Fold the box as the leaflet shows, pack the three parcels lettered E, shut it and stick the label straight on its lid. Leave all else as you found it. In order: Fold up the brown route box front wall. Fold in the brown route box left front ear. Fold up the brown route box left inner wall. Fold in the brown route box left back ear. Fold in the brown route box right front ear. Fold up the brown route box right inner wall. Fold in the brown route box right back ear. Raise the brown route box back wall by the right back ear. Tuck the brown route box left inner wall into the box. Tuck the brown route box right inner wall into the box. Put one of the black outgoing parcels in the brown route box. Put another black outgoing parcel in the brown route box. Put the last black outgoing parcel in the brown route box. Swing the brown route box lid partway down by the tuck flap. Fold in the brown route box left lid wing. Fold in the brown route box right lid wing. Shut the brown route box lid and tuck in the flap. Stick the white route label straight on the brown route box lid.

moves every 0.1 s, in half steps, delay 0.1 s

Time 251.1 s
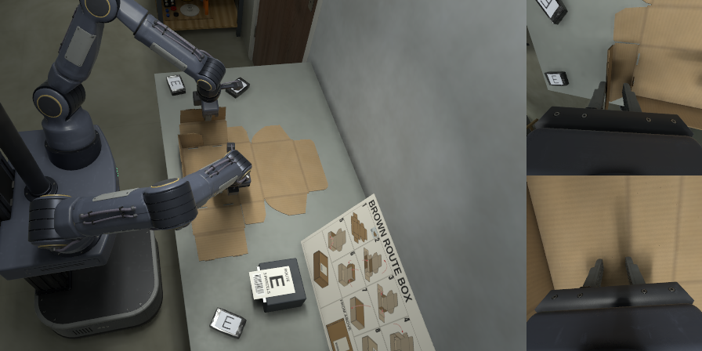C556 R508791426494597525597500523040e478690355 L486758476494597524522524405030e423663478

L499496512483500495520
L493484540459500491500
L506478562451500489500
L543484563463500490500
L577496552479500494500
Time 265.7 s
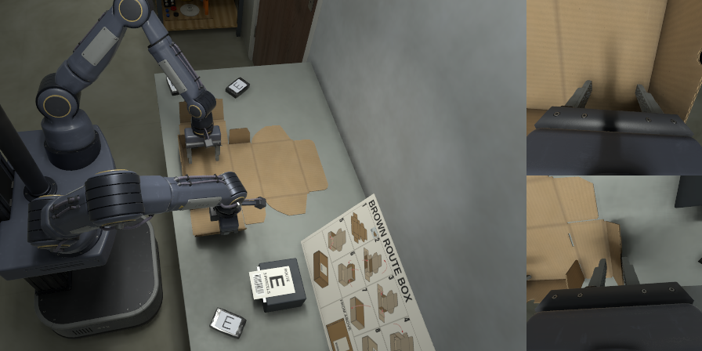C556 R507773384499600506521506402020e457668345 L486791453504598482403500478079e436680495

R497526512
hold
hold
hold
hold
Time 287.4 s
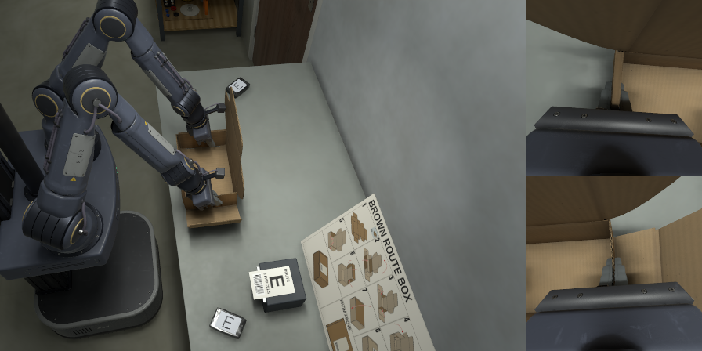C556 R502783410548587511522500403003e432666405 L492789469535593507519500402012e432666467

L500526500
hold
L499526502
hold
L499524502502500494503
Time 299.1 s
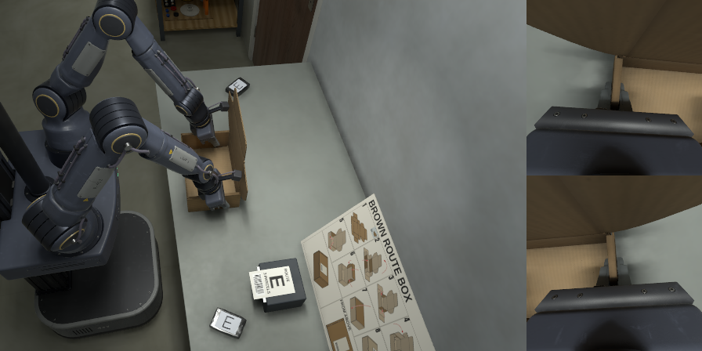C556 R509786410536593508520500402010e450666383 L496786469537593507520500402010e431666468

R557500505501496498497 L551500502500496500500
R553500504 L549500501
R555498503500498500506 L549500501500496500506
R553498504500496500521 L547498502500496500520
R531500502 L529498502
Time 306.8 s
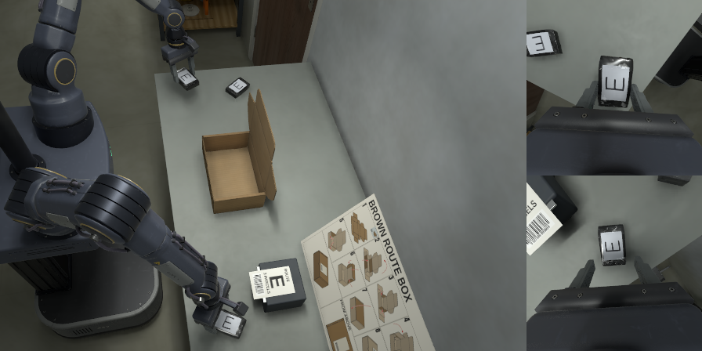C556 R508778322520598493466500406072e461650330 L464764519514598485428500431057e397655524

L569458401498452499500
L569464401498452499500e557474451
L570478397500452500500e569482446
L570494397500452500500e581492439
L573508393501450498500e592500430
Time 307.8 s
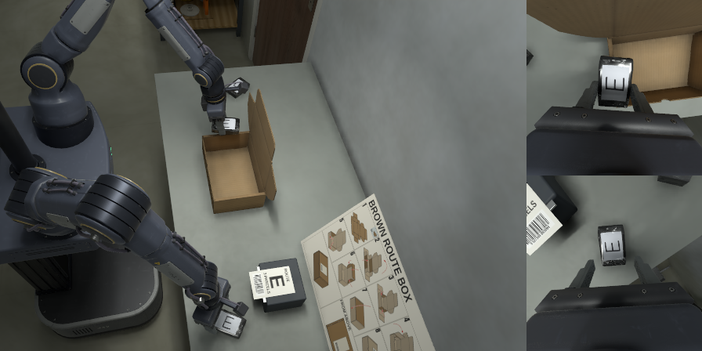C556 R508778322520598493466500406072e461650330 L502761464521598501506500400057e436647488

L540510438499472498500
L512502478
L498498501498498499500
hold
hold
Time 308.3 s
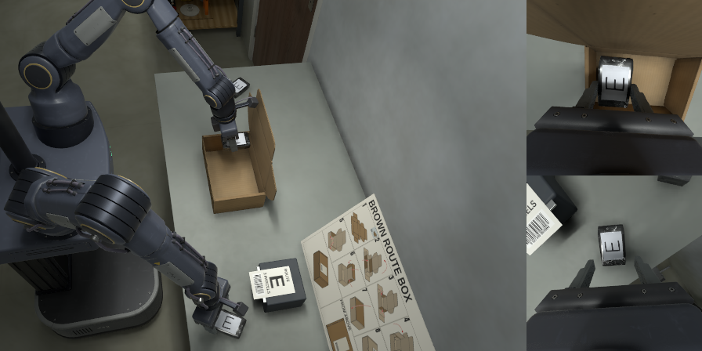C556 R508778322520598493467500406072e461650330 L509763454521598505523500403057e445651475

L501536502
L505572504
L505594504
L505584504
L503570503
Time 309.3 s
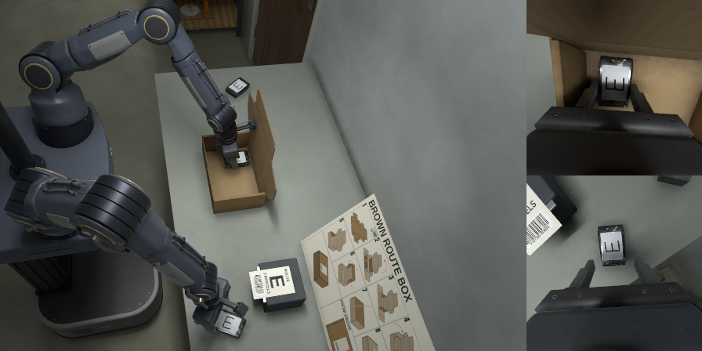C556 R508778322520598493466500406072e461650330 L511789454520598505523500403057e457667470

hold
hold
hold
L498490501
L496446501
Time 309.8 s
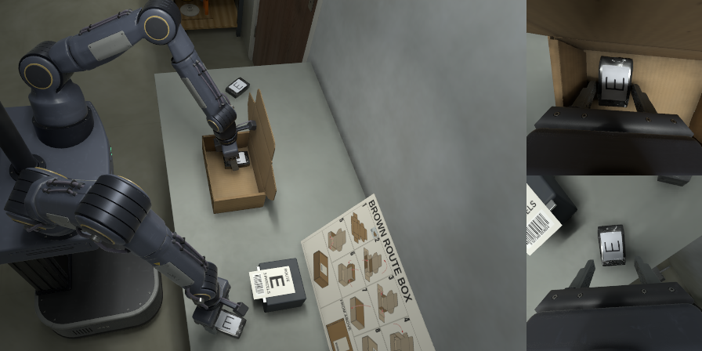C556 R508778322520598493466500406072e461650330 L511789454520598505523500403065e457668470

L489398501500498500500e456436523
L484378514500496500500e444424532
L478386535500490500507e439432539
L471426575500482500500
L466466609500474500500
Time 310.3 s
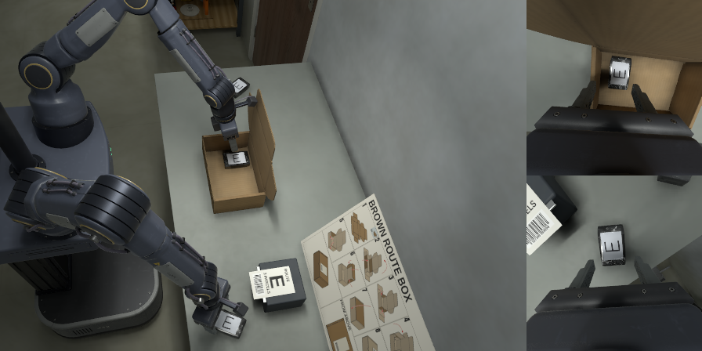C556 R508778322520598493467500406072e461650330 L508764459521598506528500404065e446653476

L471492631500470500500
L478502633500468500500
L491510632500468500500
L501514635500468500500
L506518630500470500500
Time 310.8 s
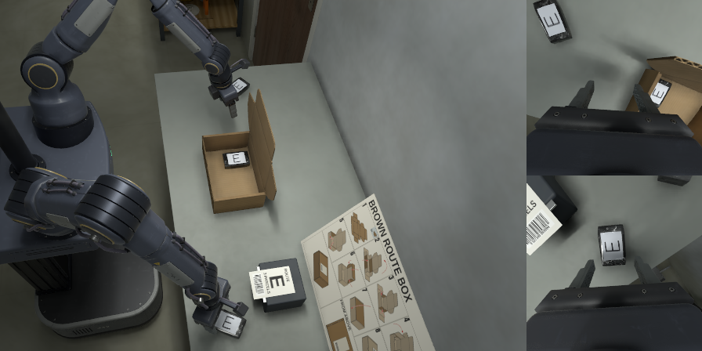C556 R508778322520598493466500406072e461650330 L503763493518598511553499415072e437649489

L508520631502468501500
L508520631502468501500
L508524624500470500500e507554552
L505544609500474500500
L504562586501480498500
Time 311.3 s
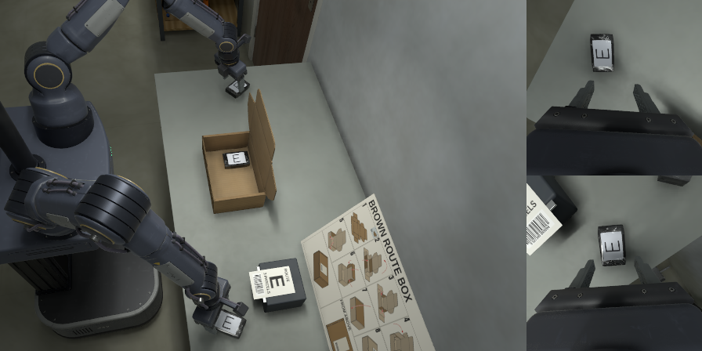C556 R508778322520598493466500406072e461650330 L506770526514598515575500434072e439660502

L502548546501490498500
L500518516
hold
hold
hold
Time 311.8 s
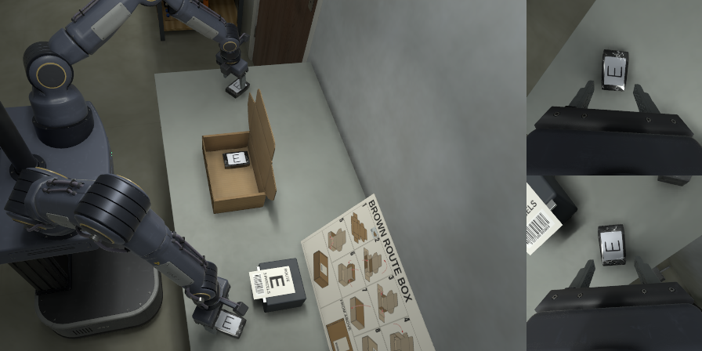C556 R508778322520598493467500406072e461650330 L506778535513598516579499439072e441670507

hold
R506522500
R513544497
R514550495
R512544495
R507530496
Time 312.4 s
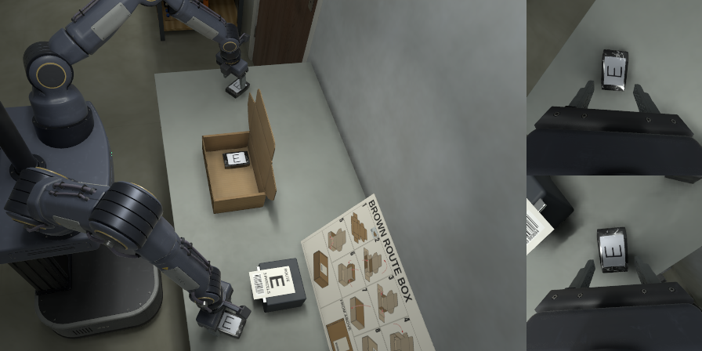C556 R511785322520598493467500406072e467656329 L507778535513598516579500438072e441669507

R504520499500500500496
hold
hold
R498498499500500500496
R498498499500500500496
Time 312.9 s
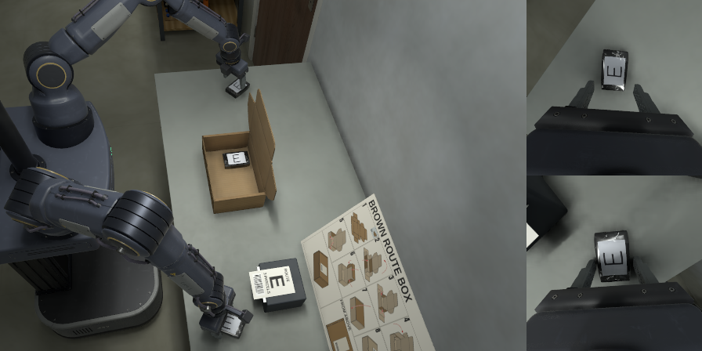C556 R512790321520598493466500406068e470661329 L506778535513598516579500438072e441669507

R498500499500500500496
R498500499500500500496
R498498499500500500496
R498498499500500500496
R498498501500500500496
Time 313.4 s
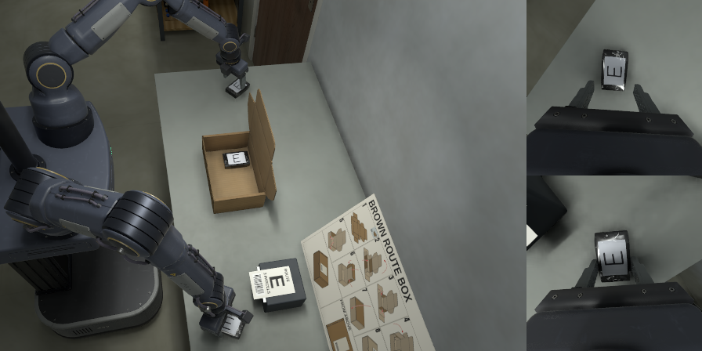C556 R512790321519598493466500406058e470661329 L506778535513598516579500438072e441669507

hold
R498498499501500498496
R498490501
R487450509500498500500
R477410525500496500500
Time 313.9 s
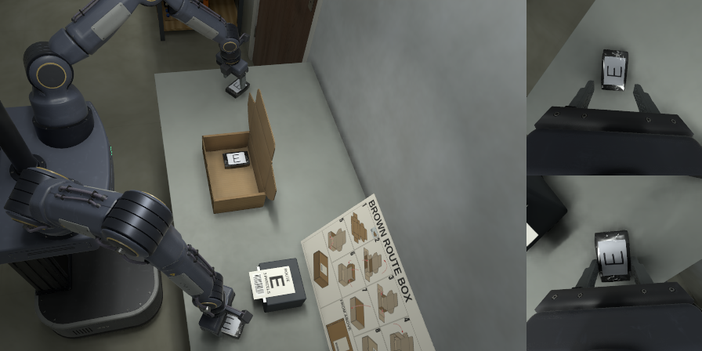C556 R512790321520598494466501406057e469660329 L506778535513598516579500438072e441669507

R478398556500492500500
R489418586500486500500
R502436606499482502500e476456551
R507448612499482502500e484468550
R506452614500480500500e487474548
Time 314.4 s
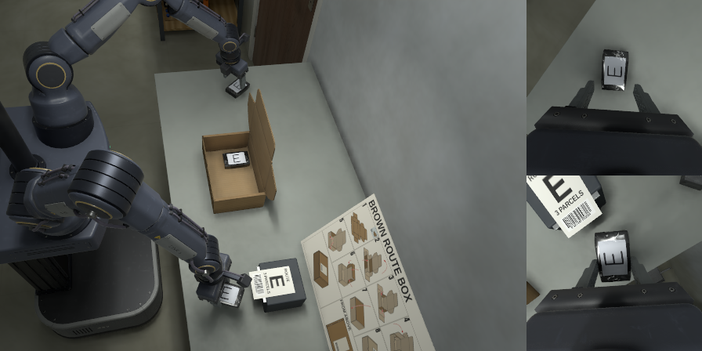C556 R509769338520598495475500403057e458643338 L506778535513598516579500438072e441669507

R506450616501480498500e485478546
R507454618500480500500
R507462618500480500500
R508478622500480500500
R508492624502480501500
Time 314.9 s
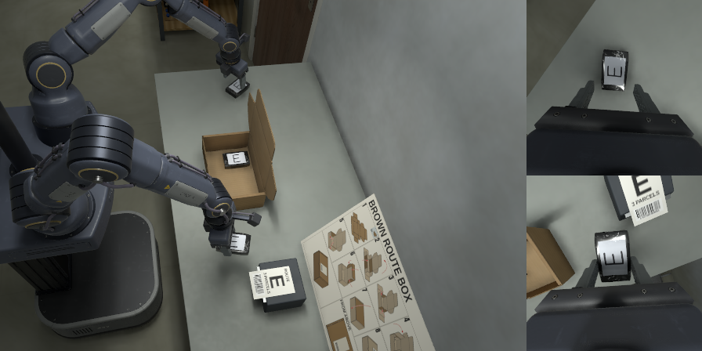C556 R512757368521598498493500400057e455638351 L506778535513598516579500438072e441669507

R508506622502480501500
R506516622500480500500
R507520620500480500500
R508520622502480499500
R509520621502480499500
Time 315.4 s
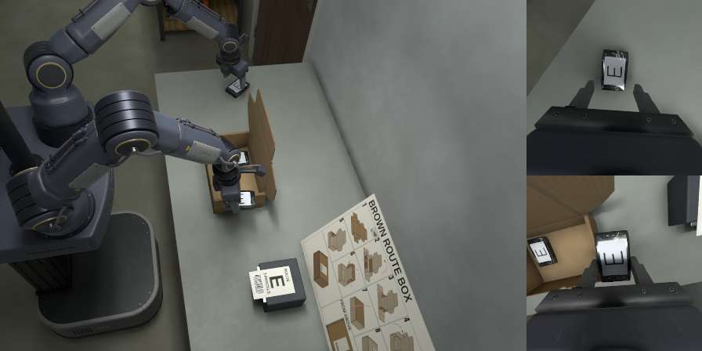C556 R514759401520598502512500401057e462642368 L506778535513598516579500438072e441669507

R506520616501482498500
R503510573500488500500
R499502525
hold
hold
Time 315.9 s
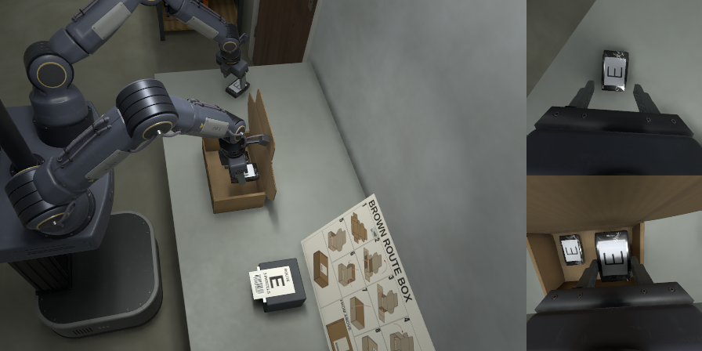C556 R516763424520598505524500403057e466650381 L506778535513598516579499438072e441669507

hold
hold
R499498496
R500498494
hold
hold
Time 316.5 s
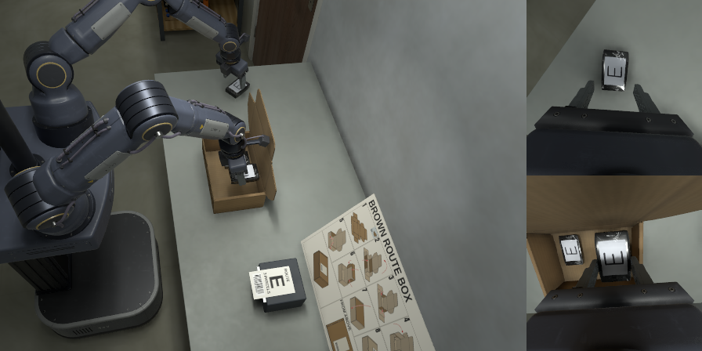C556 R516763423520598505524500403057e466649381 L506778535513598516579499438072e441669507

hold
R501536498
R502572499
R504592499
R504586499501502498500
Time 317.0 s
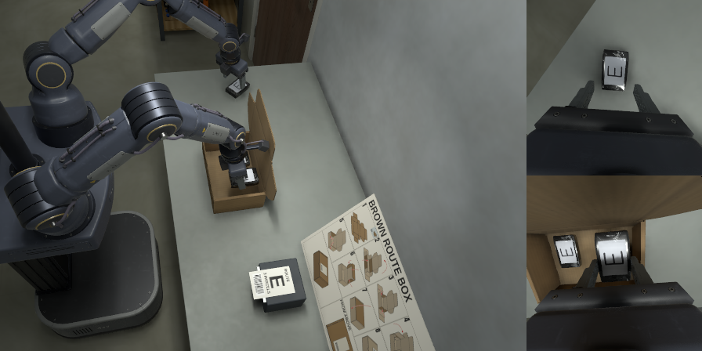C556 R517770423520598505524500403057e469654383 L506778535513598516579499438072e441669507

R502572499
R502550501
R502536501
R501524498500500500510
R499510498500500500508
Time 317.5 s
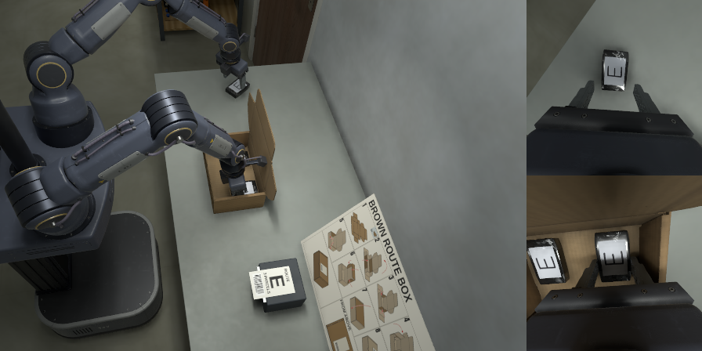C556 R518788423520598505523500403057e474665390 L506778535513598516579499438072e441669507

R499502498
hold
R498490499
R494450498e493468473
R491404495e477438456
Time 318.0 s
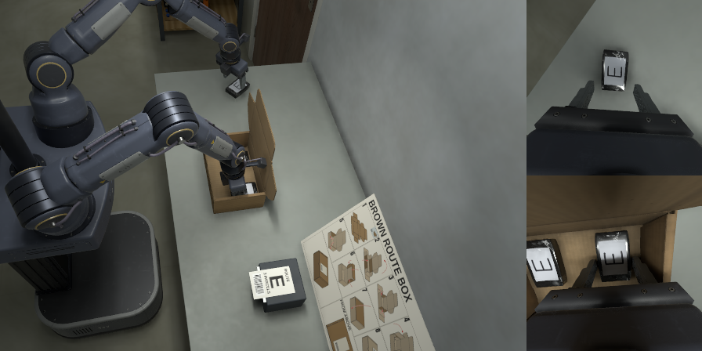C556 R518789423520598504523500403065e474666391 L506778535513598516579499438072e441669507

R492382485
R491390473
R498414439501498498500
R503446404501498496500
R510470380501500496500
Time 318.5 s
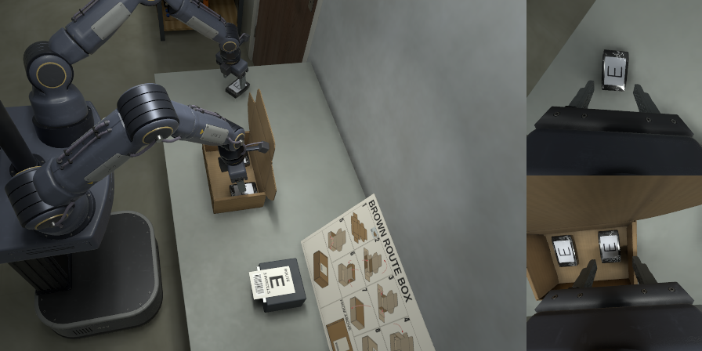C556 R517763418521598505523500403065e466648377 L506778535513598516579499438072e441669507

R510478378501500496500
R510480378501500496500
R508482386501500496500
R505488427
R501494473
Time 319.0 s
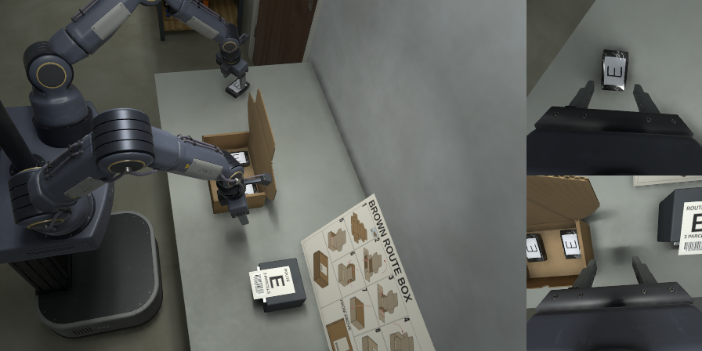C556 R519757387525597506524500403065e460642355 L506778535513598516579500438072e441669507

hold
hold
hold
R498500499
L499496498
R498500501
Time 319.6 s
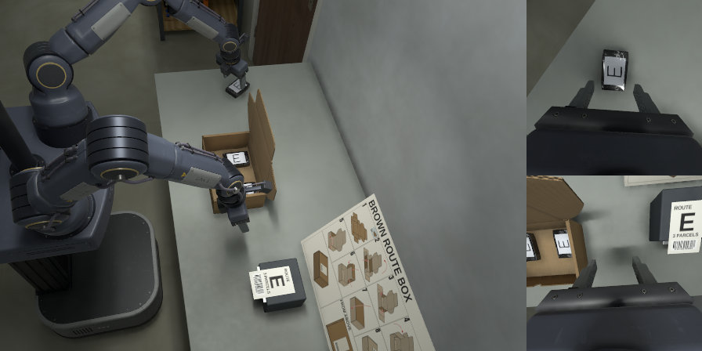C556 R519757383525597506524500403065e460641353 L506778535513598516579500438072e441669507

R498500501
hold
hold
hold
L503522505
L505544512500498500500
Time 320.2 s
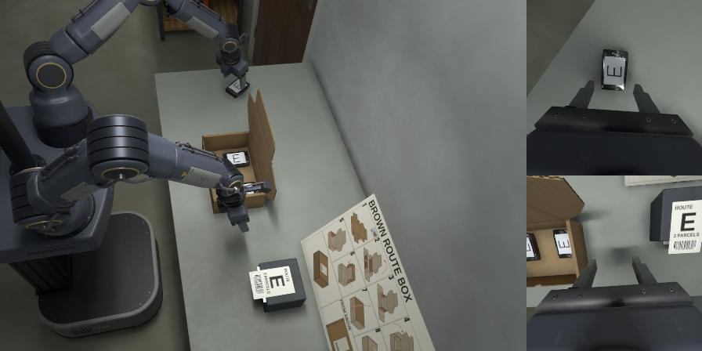C556 R519757384525597506524500403065e460641353 L507778535513598516579499438072e441669507

L506552514
L507542512
L504530507
L501520502500500500496
L500510500
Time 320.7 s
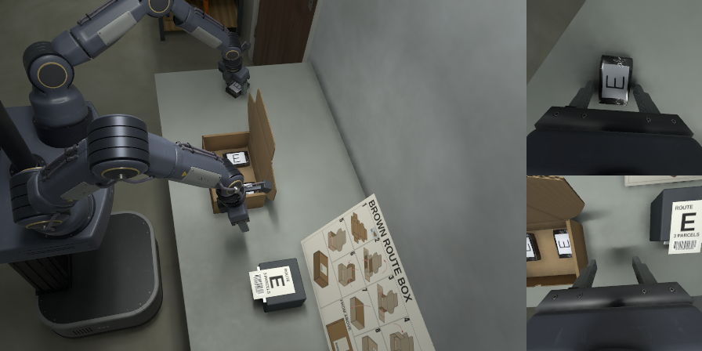C556 R519757384525597506524500403065e460641353 L508789538513598516579500439072e445679509

L500502500
hold
L498498499501500498496
hold
L498498499502500501496
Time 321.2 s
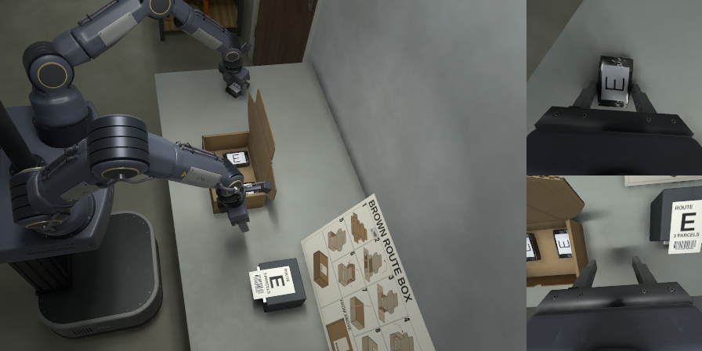C556 R519757384525597506524500403065e460641353 L509790538513598516579499439064e445680509

hold
L499498498500500500496
hold
L498498499500500500496
hold
L497490495
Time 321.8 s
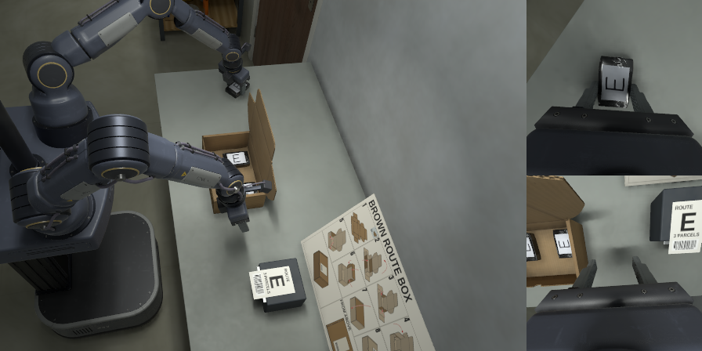C556 R519757384525597506524500403065e460641353 L509790538513598517579500439057e446680509

L488450482500502500500
L478408465500504500500
L469396440500508500500
L461414417500514500500
L456432401500520500500
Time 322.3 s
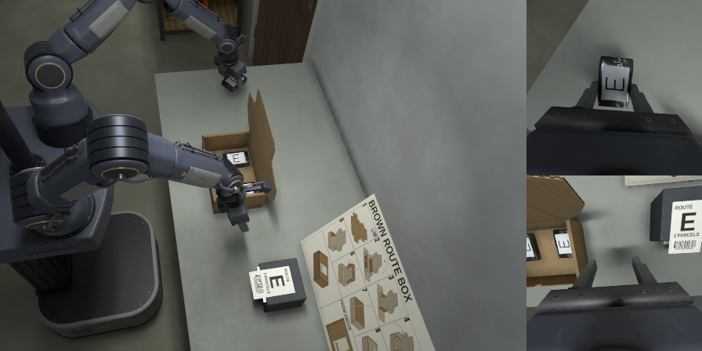C556 R519757384525597506524500403065e460641353 L504774529514598516577500436057e441666505

L457440393499524502500e460428464
L459448391499524502500
L465454387499524502500
L476466382500524500500
L491480375498524499500
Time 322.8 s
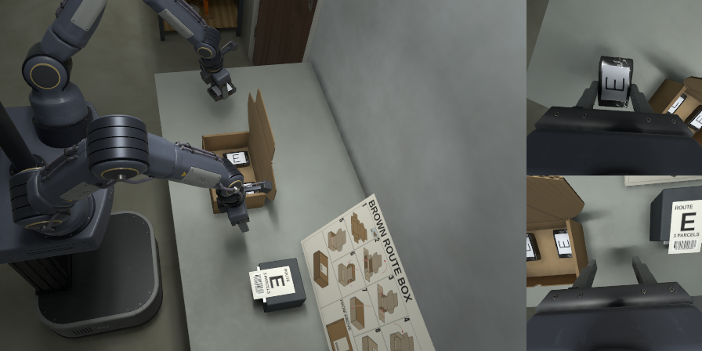C556 R519757384525597506524500403065e460641353 L494760501517598514562500421057e430646494

L505496375498524499500
L513506375499524502500
L518508372500524500500
L519510377500522500500
L520510375500524500500e537516448
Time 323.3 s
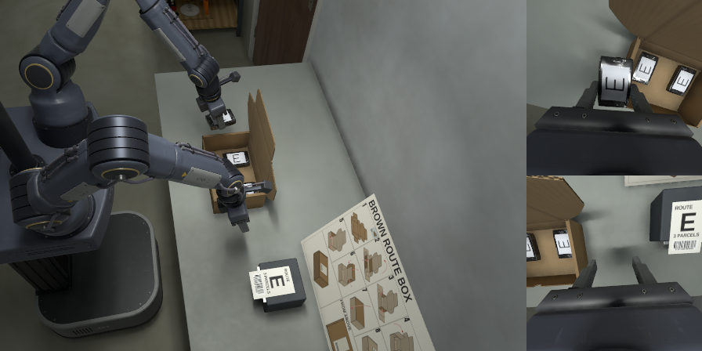C556 R519757384525597506524500403065e460641353 L496760468519598509543500410057e434643480

L519510377500524500500
L517510376498524499500
L518510381498522499500
L510504424
hold
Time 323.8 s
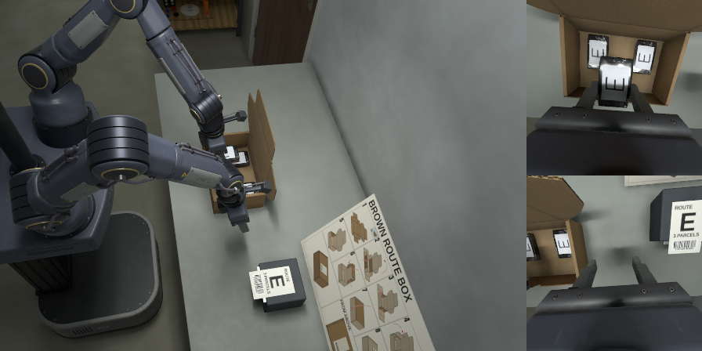C556 R519757384525597506524500403065e460641353 L501763437520598505524500403057e443648465

L498498501
L497500503500502500500
hold
hold
hold
hold
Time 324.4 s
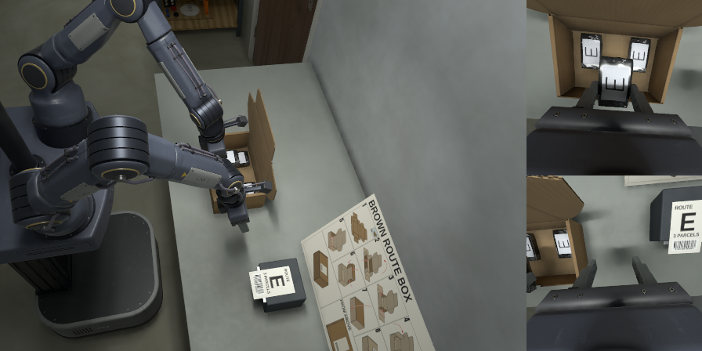C556 R519757384525597506524500403065e460641353 L501763435520598505523500403057e444649463

L499498504
hold
L497498503
hold
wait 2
L502536501501500498490
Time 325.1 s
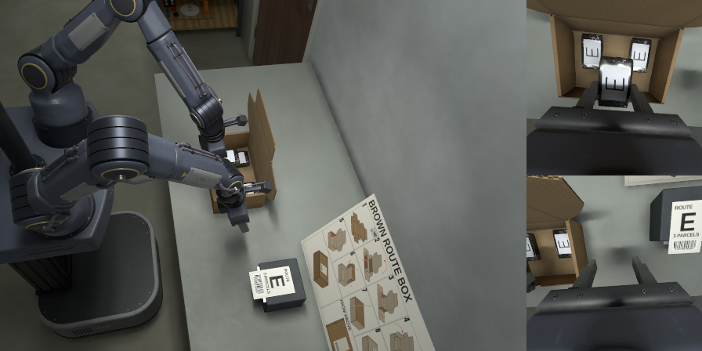C556 R519757384525597506524500403065e460641353 L501763436520598505523500403057e444648463

L506572502
L505592504
L505588504
L503570503
L502554501
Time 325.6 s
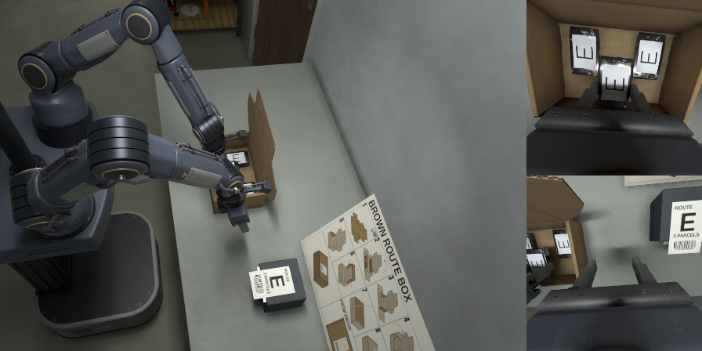C556 R519757384525597506524500403065e460641353 L503782436521598505523500403056e452658458

L500534500
L499524502500500500510
L500510500498500499508
hold
L498498501500500500500
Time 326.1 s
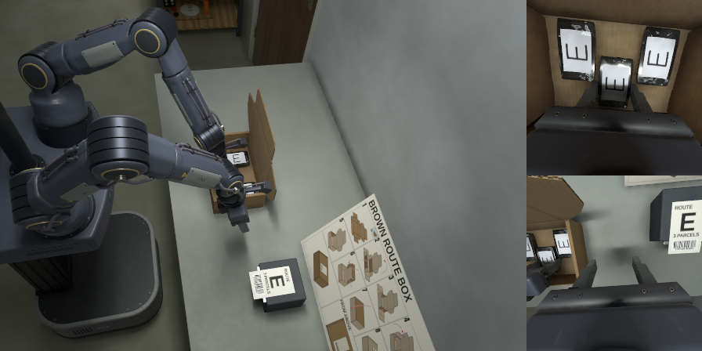C556 R519757384525597506524500403065e460641353 L504789436521598505523500403058e456665455

L498498501
hold
R499494502501496498465 L498490499
R508478508505474495500 L494446500e481466524
R517458515510452494500 L490396499e458434538
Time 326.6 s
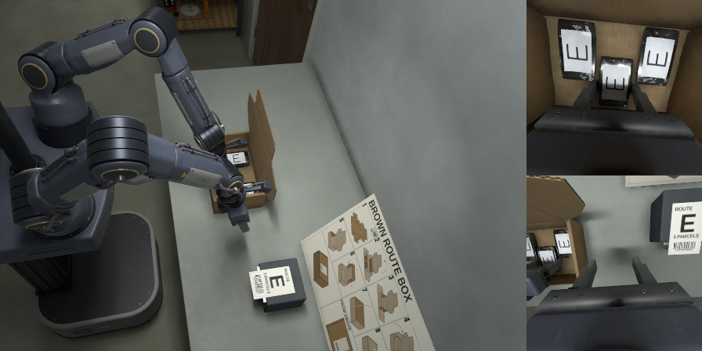C556 R520756384525596507527500404065e460641353 L503788436521598505523500403064e456665455

R521444516514442494500 L492370500e446424545
R520444518515440492500 L498372499500500500460
R522446518515438492500 L511372505499498502460
R519448520513438491500 L525376509499498502460
R519452520513440491500 L535378509499500504460
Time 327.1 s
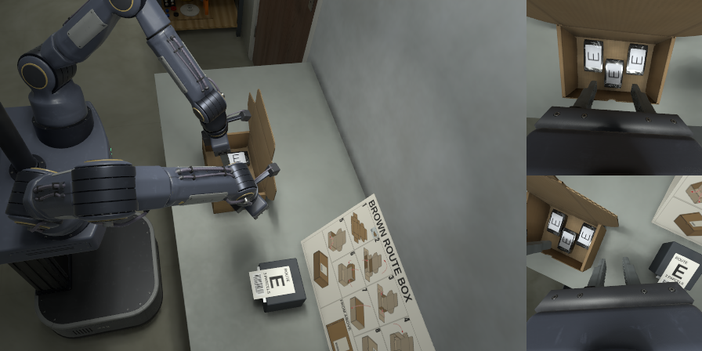C556 R526743388521593532572507431030e458645335 L504755437521598505524500403055e443647465

R519454520513440491500 L537380510499500504460
R521460520512438493500 L539378511499500502467
R523470521512440493500 L539380511
R529482522515440492500 L541378511499500502500
R533494523515440492500 L546386513
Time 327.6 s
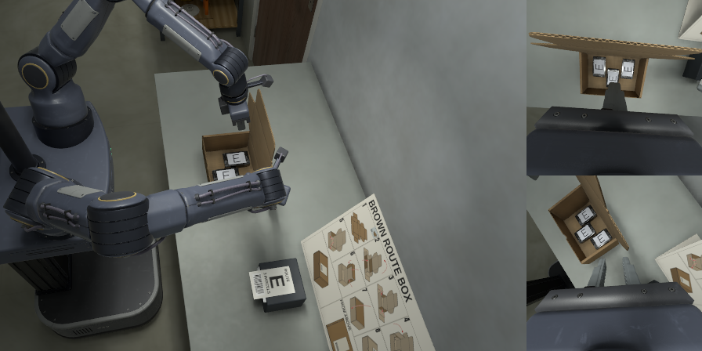C556 R532733393504587550598507480030e464655326 L515723439519598504523500403000e436642470

R536506526513440491500 L566420518
R534512526510444492500 L581458522
R522510516507464496500 L559486518
L523498508
R494496500501498498500
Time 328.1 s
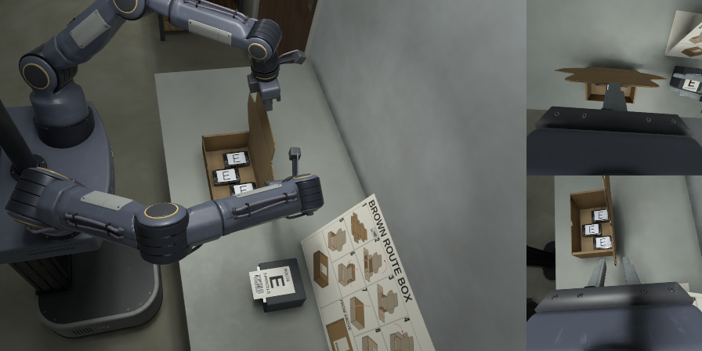C556 R541735398485582556597501523030e478674331 L531708443517598504523500403000e445649465

L494498500500500500500
hold
L499502502
hold
hold
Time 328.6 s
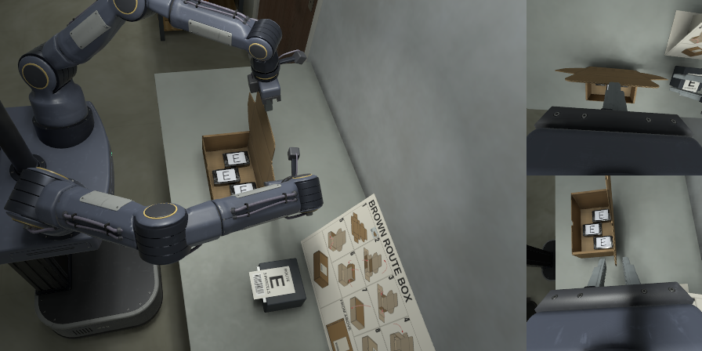C556 R540735398486582556597501524030e478674331 L530708443517598504523500403000e445650465

R498496501
R497494503
hold
hold
hold
L498516501
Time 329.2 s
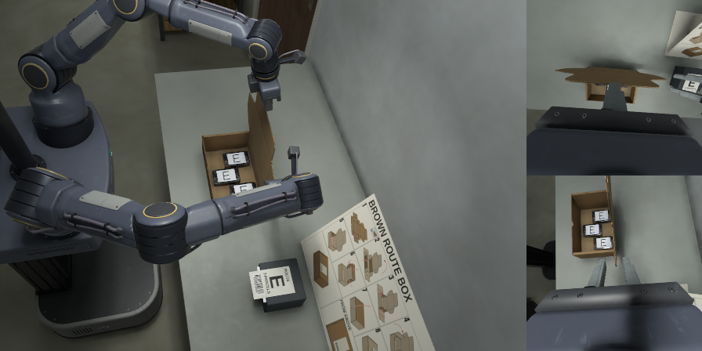C556 R540734398486582556597501524030e478673332 L530708443517598504523500403000e445650465

L497532503
L491534502
L485522500
L480510497
L476508498
